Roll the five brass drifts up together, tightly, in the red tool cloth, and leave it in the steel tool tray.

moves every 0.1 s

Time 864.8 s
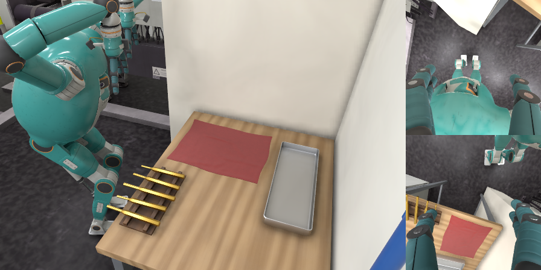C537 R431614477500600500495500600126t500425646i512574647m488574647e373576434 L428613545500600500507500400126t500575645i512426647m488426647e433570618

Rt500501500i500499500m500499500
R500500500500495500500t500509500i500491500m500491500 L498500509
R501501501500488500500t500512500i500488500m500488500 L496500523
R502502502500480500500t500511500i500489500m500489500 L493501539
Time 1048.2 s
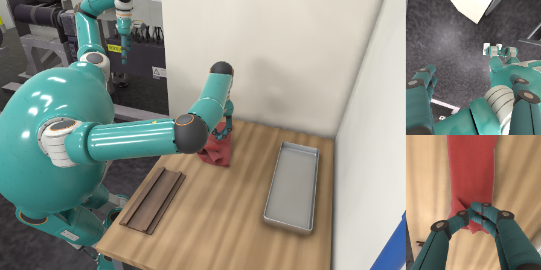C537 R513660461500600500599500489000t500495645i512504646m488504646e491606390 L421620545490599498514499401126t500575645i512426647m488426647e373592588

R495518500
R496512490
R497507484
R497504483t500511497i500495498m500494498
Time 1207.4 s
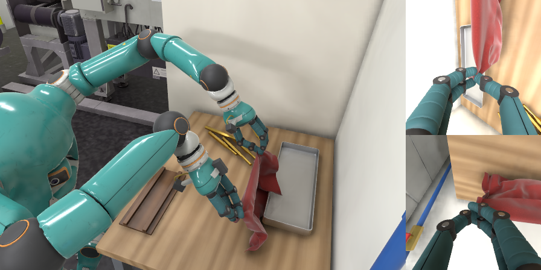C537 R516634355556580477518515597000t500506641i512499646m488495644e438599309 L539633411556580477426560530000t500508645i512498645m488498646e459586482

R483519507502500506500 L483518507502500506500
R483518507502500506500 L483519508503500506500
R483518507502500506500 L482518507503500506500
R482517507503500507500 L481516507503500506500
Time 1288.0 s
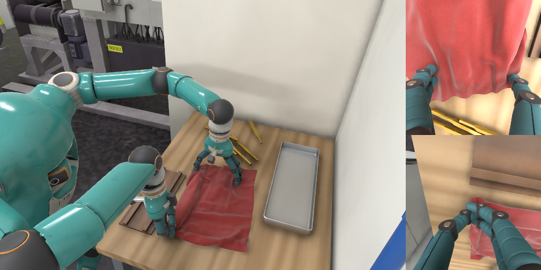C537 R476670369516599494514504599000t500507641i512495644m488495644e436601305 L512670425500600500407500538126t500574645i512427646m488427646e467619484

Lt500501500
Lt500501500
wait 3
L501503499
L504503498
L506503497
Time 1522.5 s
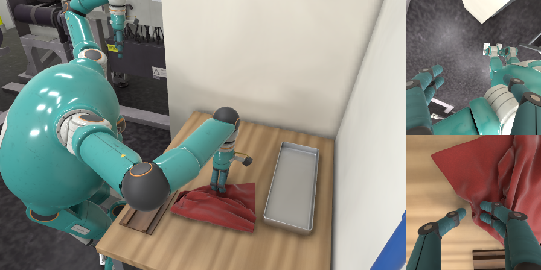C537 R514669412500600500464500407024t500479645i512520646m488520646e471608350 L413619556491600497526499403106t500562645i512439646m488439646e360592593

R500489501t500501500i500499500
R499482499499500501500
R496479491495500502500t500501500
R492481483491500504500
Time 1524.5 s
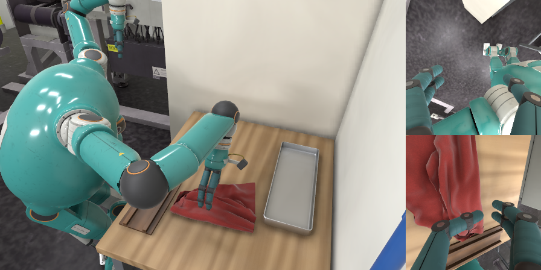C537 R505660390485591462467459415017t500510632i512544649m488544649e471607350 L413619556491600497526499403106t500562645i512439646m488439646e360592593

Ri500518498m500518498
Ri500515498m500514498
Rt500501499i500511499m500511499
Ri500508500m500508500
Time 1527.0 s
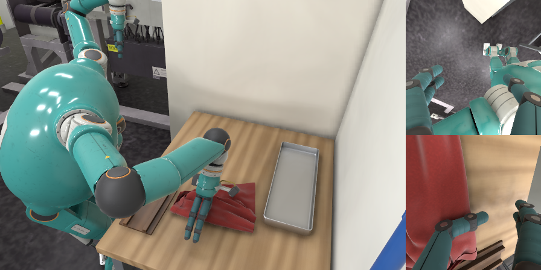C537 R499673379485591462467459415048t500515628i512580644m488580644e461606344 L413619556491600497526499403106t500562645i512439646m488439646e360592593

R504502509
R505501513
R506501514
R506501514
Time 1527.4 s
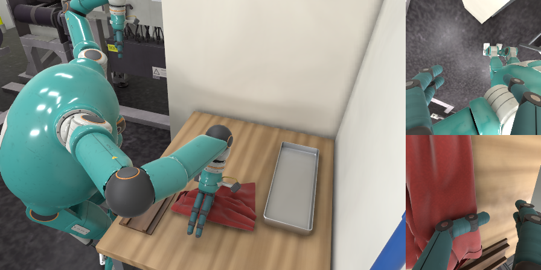C537 R501674383485591462467459415046t500516627i512580644m488580644e466608346 L413619556491600497526499403106t500562645i512439646m488439646e360592593

R506501515
R507501516
R507501516
R506502515
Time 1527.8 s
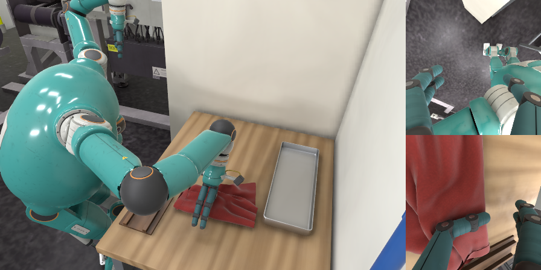C537 R504674390485591462467460415046t500517627i512580644m488580644e471610350 L413619556491600497526499403106t500562645i512439646m488439646e360592593

R506502514t500494506
R505502510t500491508
Rt500491508
Rt500496503
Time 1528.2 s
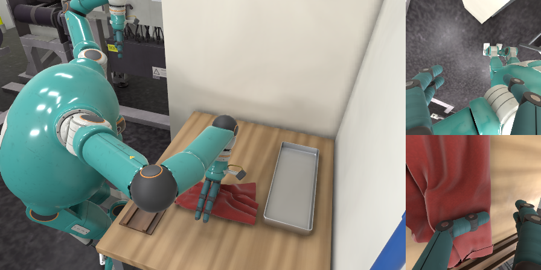C537 R505673394485591462467460415047t500516628i512580644m488580644e475612352 L413619556491600497526499403106t500562645i512439646m488439646e360592593

R500503500t500498501
Rt500499500
hold
R500495500t500498502
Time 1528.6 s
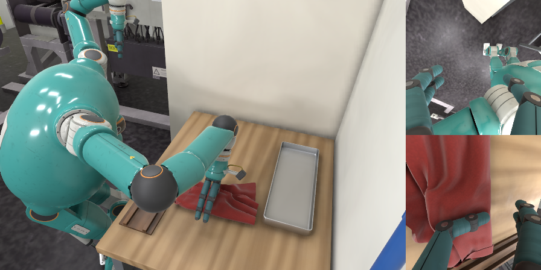C537 R505674394485592462467460415046t500516627i512580644m488580644e475612352 L413619556491600497526499403106t500562645i512439646m488439646e360592593

R500484501t500494506
R498477496t500497503
R495477487t500499500
R493484481t500502498
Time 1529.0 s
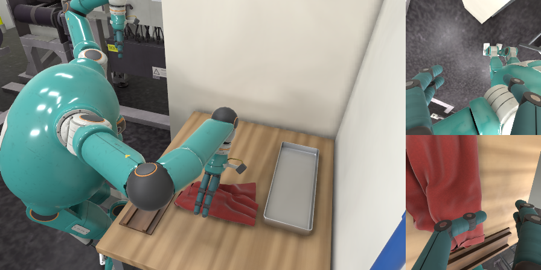C537 R504665392485591462467459415050t500512631i512580644m488580644e472609351 L413619556491600497526499403106t500562645i512439646m488439646e360592593

R492493480t500502498
R494499486
R498501494
hold
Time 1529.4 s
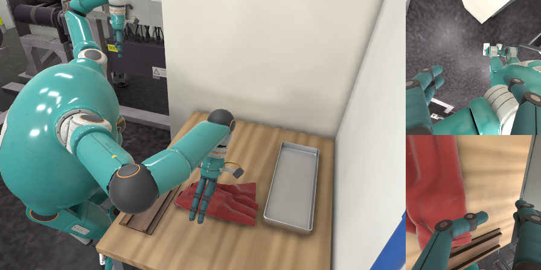C537 R502663385485591462467459415049t500514629i512580644m488580644e466606347 L413619556491600497526499403106t500562645i512439646m488439646e360592593

R500500500
hold
R498504499
R497510496
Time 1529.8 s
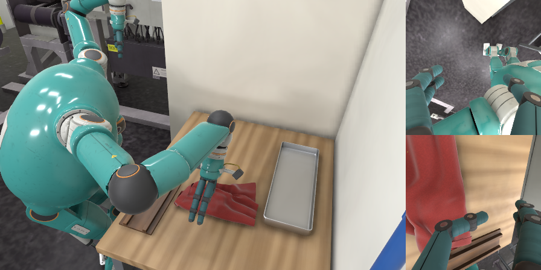C537 R502665385485591462467459415049t500514629i512580644m488580644e466606347 L413619556491600497526499403106t500562645i512439646m488439646e360592593

R497514495
R499515498
R500515500
R500515501
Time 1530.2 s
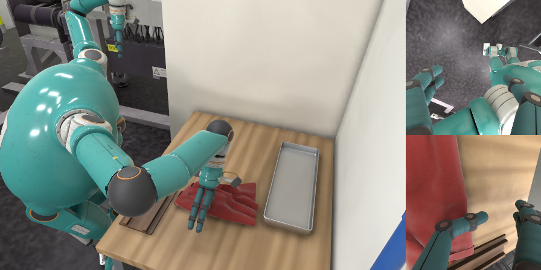C537 R501671384485591462467459415049t500514629i512580644m488580644e466608346 L413619556491600497526499403106t500562645i512439646m488439646e360592593

R500511500
hold
hold
hold
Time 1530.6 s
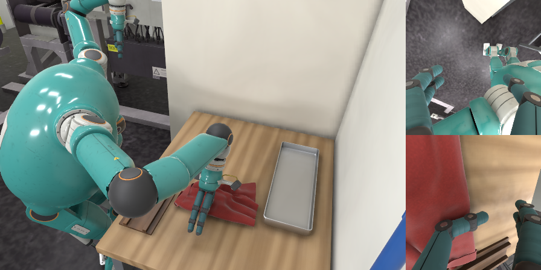C537 R501673384485591462467459415048t500515629i512580644m488580644e466608346 L413619556491600497526499403106t500562645i512439646m488439646e360592593

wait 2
R500501500
R500501501
R502501506
R505501511
R506501514
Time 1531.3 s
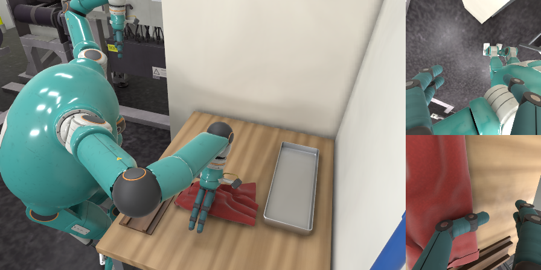C537 R501674386485591462467459415047t500516628i512580644m488580644e468609347 L413619556491600497526499403106t500562645i512439646m488439646e360592593

R506502516
R506502516
R507502515t500497503
R507502516t500498502
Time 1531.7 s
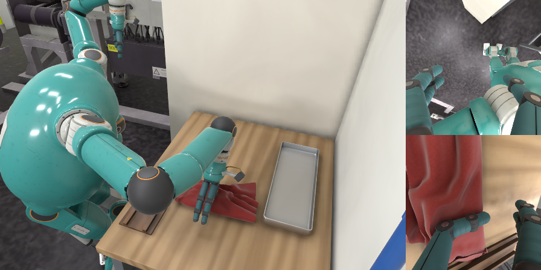C537 R505674393485592463467460415046t500517627i512580644m488580644e474612351 L413619556491600497526499403106t500562645i512439646m488439646e360592593

R507502516t500496504
R507502516t500496504
R506502516t500495504
R506503515t500497502
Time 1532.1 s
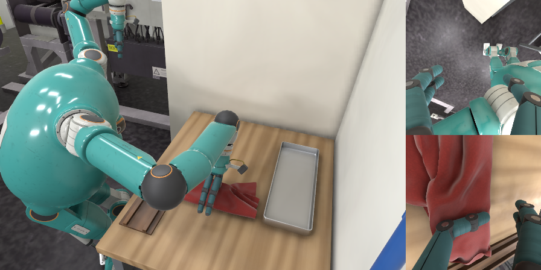C537 R507673399485592463467460415046t500516628i512580644m488580644e480615356 L413619556491600497526499403106t500562645i512439646m488439646e360592593

R507503515t500498501
R507502515
R506502514
R503502508
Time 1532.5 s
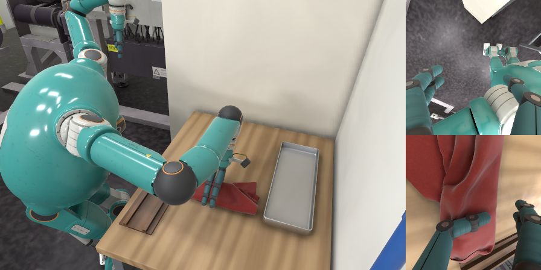C537 R510673407485591462467460415045t500517626i512580644m488580644e485617362 L413619556491600497526499403106t500562645i512439646m488439646e360592593

R501502503
hold
hold
hold
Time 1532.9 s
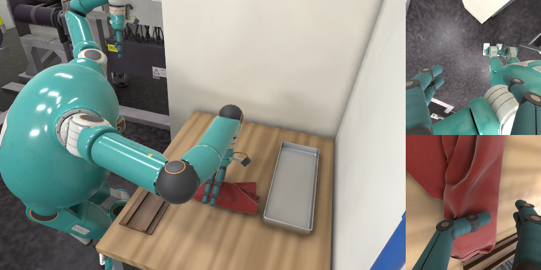C537 R510673407485591462467460415045t500517626i512580644m488580644e485618362 L413619556491600497526499403106t500562645i512439646m488439646e360592593

R500492500e500493501
R500482500e498483500
R498477495e495480496
R495478488e488480491
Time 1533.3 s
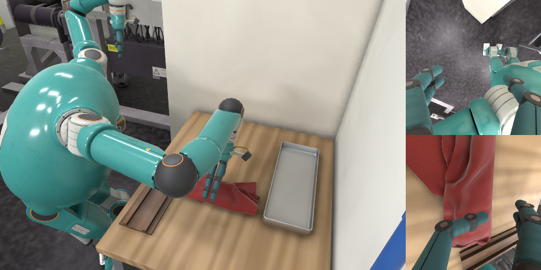C537 R510668407485591462467460415048t500515628i512580644m488580644e484612362 L413619556491600497526499403106t500562645i512439646m488439646e360591593

R491487478e482480485
R489495471e477485480
R490499474e479492481
R493501482
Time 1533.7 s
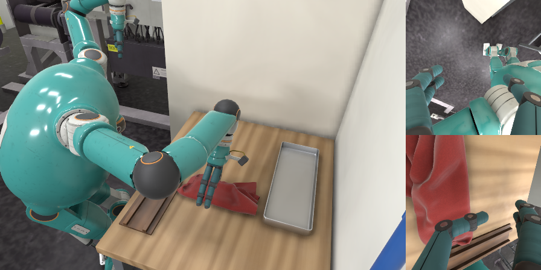C537 R506663397485591462467459415048t500515629i512580644m488580644e475605354 L413619556491600497526499403106t500562645i512439646m488439646e360592593

R497500491
hold
hold
hold
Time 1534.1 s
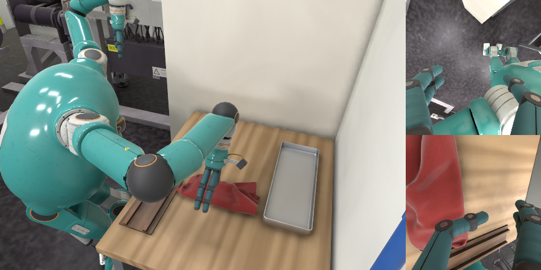C537 R505663394485591462467459415048t500515629i512580644m488580644e474605353 L413619556491600497526499403106t500562645i512439646m488439646e360592593

R499506497
R499513496
R499516498
R500516500
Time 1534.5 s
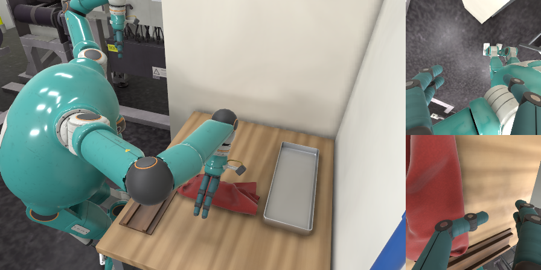C537 R505668393485591462467459415048t500515629i512580644m488580644e473606352 L413619556491600497526499403106t500562645i512439646m488439646e360592593

R501515501
R500513501
R500508500
hold
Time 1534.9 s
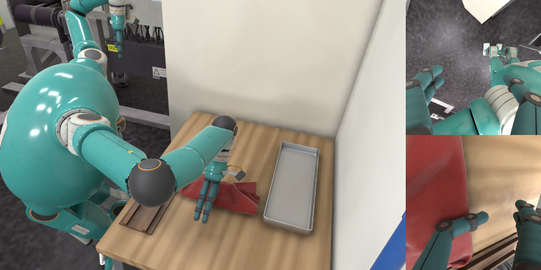C537 R505673393485591462467459415048t500515628i512580644m488580644e474608352 L413619556491600497526499403106t500562645i512439646m488439646e360592593

R500500500
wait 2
R500501500
R500501501
R502501506
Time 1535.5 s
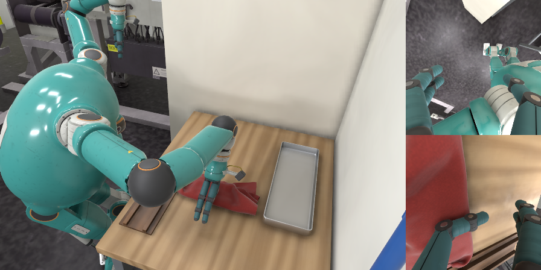C537 R505673393485591462467459415048t500515628i512580644m488580644e474608352 L413619556491600497526499403106t500562645i512439646m488439646e360592593

R505502511
R507502515
R507501516
R507501517
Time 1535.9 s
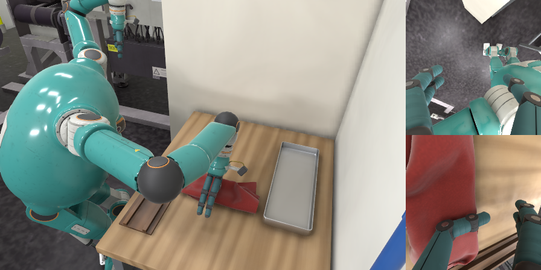C537 R507673399485591462467460415046t500517627i512580644m488580644e479609356 L413619556491600497526499403106t500562645i512439646m488439646e360592593

R507502518
R507502518
R507502518
R507502517
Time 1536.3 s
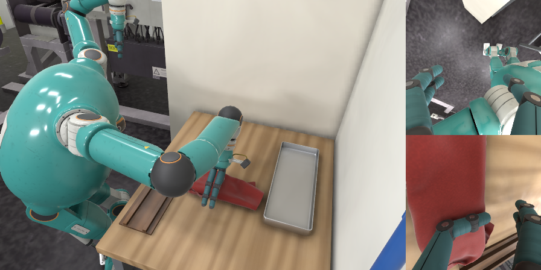C537 R510673406485591462467460415045t500517626i512580644m488580644e484611362 L413619556491600497526499403106t500562645i512439646m488439646e360592593

R507502517
R507502517
R507501517
R506501516t500495505
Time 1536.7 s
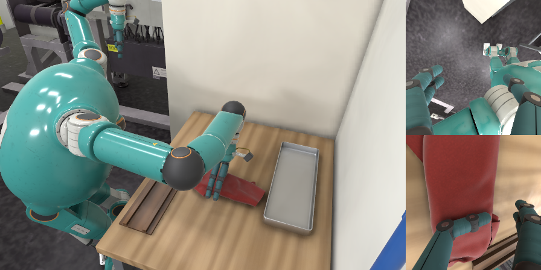C537 R513673413485591462467459415045t500517626i512580644m488580644e489613368 L413619556491600497526499403106t500562645i512439646m488439646e360592593

R506502514
R504502509t500497503
hold
hold
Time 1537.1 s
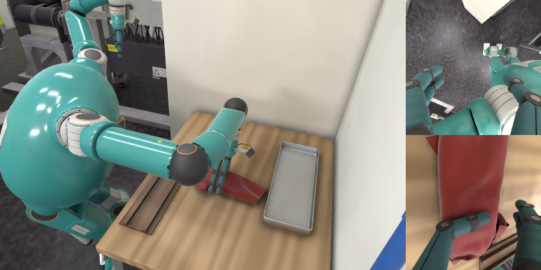C537 R515673417485591462467459415046t500517626i512580644m488580644e491614372 L413619556491600497526499403106t500562645i512439646m488439646e360592593

Rt500497502
hold
R500500501
R500491501e500492502
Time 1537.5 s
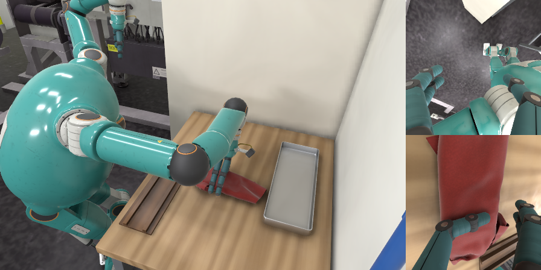C537 R515673417485591462467459415046t500516626i512580644m488580644e491614372 L413619556491600497526499403106t500562645i512439646m488439646e360592593

R500482500e498483500
R497477494e493480496
R494479487e488480488
R490487477e483481482
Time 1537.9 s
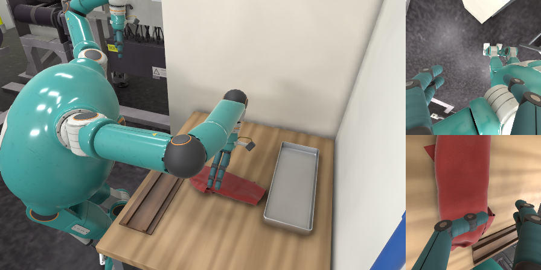C537 R514666416485591462467459415049t500514628i512580644m488580644e489606370 L413619556491600497526499403106t500562645i512439646m488439646e360592593

R488496471e479486476
R489500474e482494479
R492500482e488501485
R496500491e494502492
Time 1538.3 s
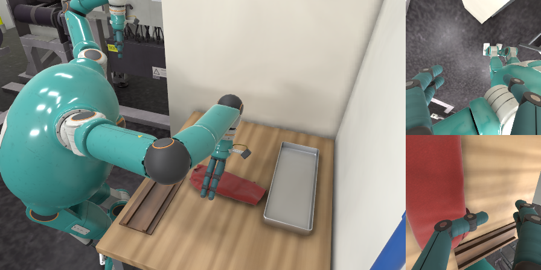C537 R509663404485591462467459415049t500514628i512580644m488580644e481602361 L413619556491600497526499403106t500562645i512439646m488439646e360592593

Re498499498
hold
hold
R501507500
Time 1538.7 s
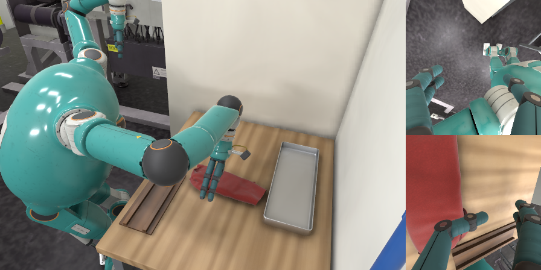C537 R509663403485591462467459415049t500514628i512580644m488580644e480602360 L413619556491600497526499403106t500562645i512439646m488439646e360591593

R501513501
R500516501
R500516500
R500515501
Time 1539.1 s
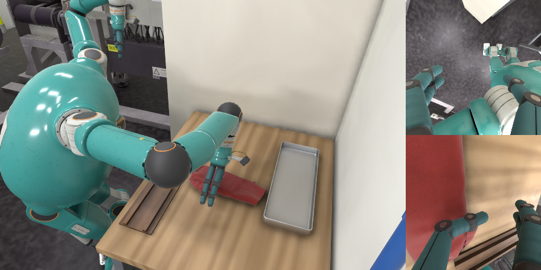C537 R509670404485591462467459415049t500514628i512580644m488580644e482604361 L413619556491600497526499403106t500562645i512439646m488439646e360591593

R500512501
R500507500
hold
Rt500500501
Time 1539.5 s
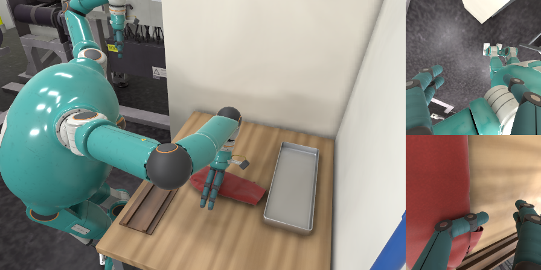C537 R509673404485591462467459415048t500515628i512580644m488580644e482605361 L413619556491600497526499403106t500562645i512439646m488439646e360591593

hold
hold
Rt500499501
hold
hold
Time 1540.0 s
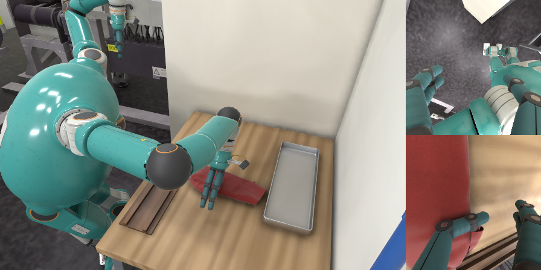C537 R509673404485591462467460415047t500515628i512580644m488580644e482605361 L413619556491600497526499403106t500562645i512439646m488439646e360591593

R502501503
R504501508
R505501513
R507501516
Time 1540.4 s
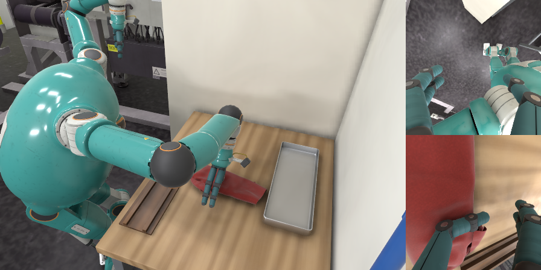C537 R510673407485591462467460415047t500516627i512580644m488580644e484606364 L413619556491600497526499403106t500562645i512439646m488439646e360591593

R508501518
R507501518
R507501518
R507501517
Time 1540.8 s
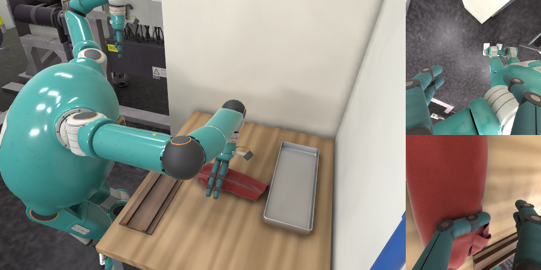C537 R513673415485591462467459415046t500517626i512580644m488580644e489607370 L413619556491600497526499403106t500562645i512439646m488439646e360591593

R507501517
R508501518
R508500518
R507500517
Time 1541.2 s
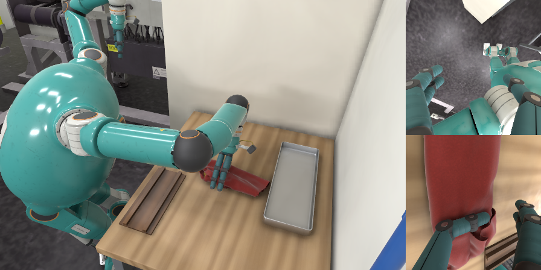C537 R516673422485591462467459415047t500516627i512580644m488580644e493608377 L413619556491600497526499403106t500562645i512439646m488439646e360591593

R507501517
R507501517
R507501517
R506501516
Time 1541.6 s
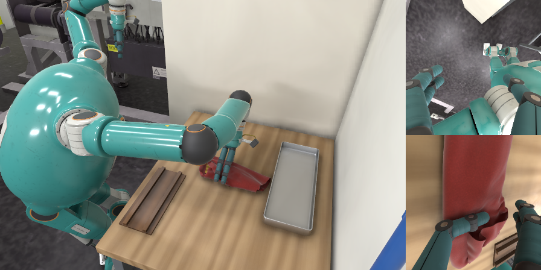C537 R519673430485591462467459415047t500516627i512580644m488580644e497609385 L413619556491600497526499403106t500562645i512439646m488439646e360591593

R504501512
R502501505
hold
hold
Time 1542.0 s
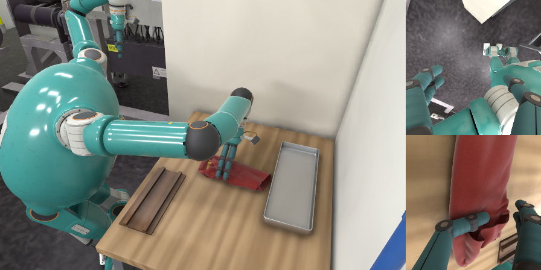C537 R521673433485591462467459415047t500516627i512580644m488580644e498609388 L413619556491600497526499403106t500562645i512439646m488439646e360591593

hold
hold
R500489501e498489500
R500477500e496479501 Le500501500
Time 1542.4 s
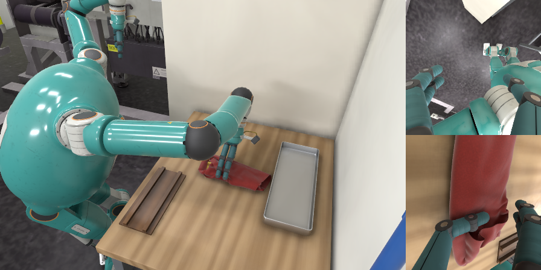C537 R521672433485591462467459415048t500515628i512580644m488580644e498608388 L413619556491600497526499403106t500562645i512439646m488439646e360591593

R497473492e492474495
R492477482e488479483
R488486471e485488472
R485497463
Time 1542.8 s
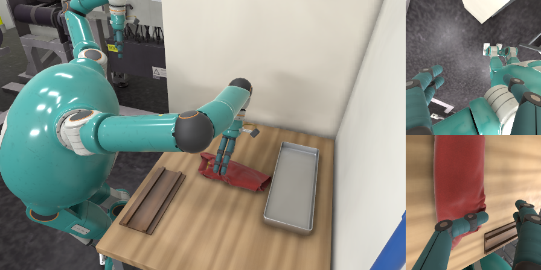C537 R518662425485591462467459415048t500515628i512580644m488580644e493599381 L413619556491600497526499403106t500562645i512439646m488439646e360592593

R487500468
R491500477
R496500489
R499500497
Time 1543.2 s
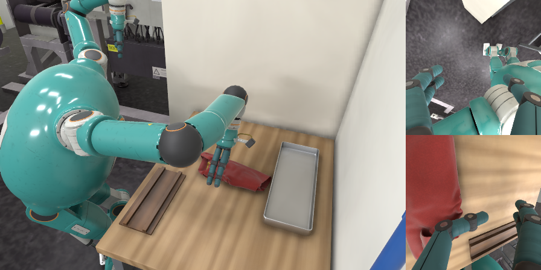C537 R513662415485591462467459415048t500515629i512580644m488580644e487599371 L413619556491600497526499403106t500562645i512439646m488439646e360592593

hold
hold
R502495500505500498500t500483509i500490502m500490502
R503489499509501496500t500446517i500482502m500482502
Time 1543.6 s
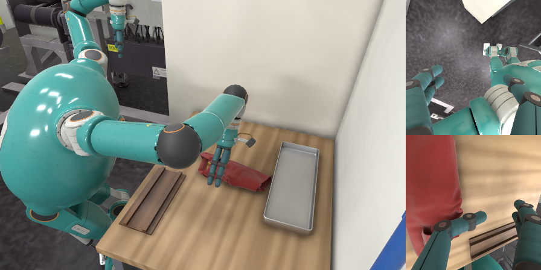C537 R514661415486593465467462414049t500512630i512578645m488578645e486599370 L413619556491600497526499403106t500562645i512439646m488439646e360592593

R504486499511501496500m500484502
R504487500511501496500t500462508i500487500m500487500
R505487503511501496500i500488500m500488500
R505487505511500496500i500488500m500488500
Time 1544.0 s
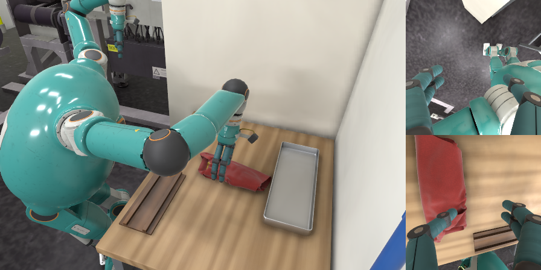C537 R516655416493598483463481409078t500462645i512556646m488556647e481598363 L413619556491600497526499403106t500562645i512439646m488439646e360592593

R506487506510500495500i500488500m500488500
R506487508510501495500i500488500m500488500
R506489508510500496500i500488500m500488500
R505491506508500497500t500498500i500494500m500494500
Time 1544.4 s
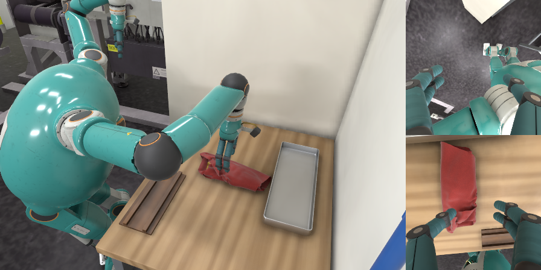C537 R519650420499600498462498407065t500461646i512542646m488542647e477597359 L413619556491600497526499403106t500562645i512439646m488439646e360592593

R503495503t500508499i500489500m500489500
R501498501t500501500i500499500m500499500
Rt500509499i500494500m500494500
R500500500501500500500t500497500i500501500m500501500
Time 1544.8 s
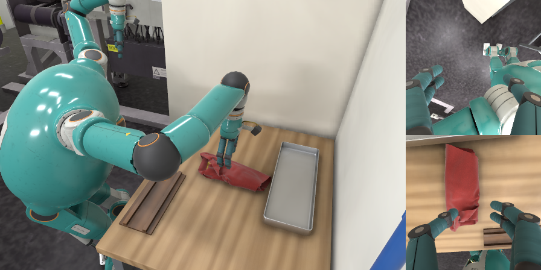C537 R519649420500600500462500407057t500464645i512538647m488538647e477597359 L413619556491600497526499403106t500562645i512439646m488439646e360592593

hold
R499500500500500500500m500501500
R499501500500498500500t500505500i500496500m500496500
R499502502500491500500t500512500i500488500m500488500
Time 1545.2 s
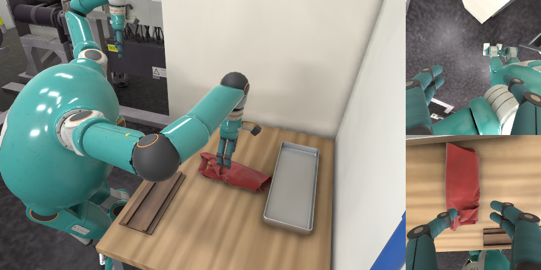C537 R519649420500600500465500406055t500464645i512536647m488536647e476597358 L413619556491600497526499403106t500562645i512439646m488439646e360592593

R498504503500483500500m500488500
R497505503500477500500t500503500i500497500m500497500e501498502
R496506504500473500500t500511497i500491498m500491498
R495507505500470500500t500502500i500498500m500498500
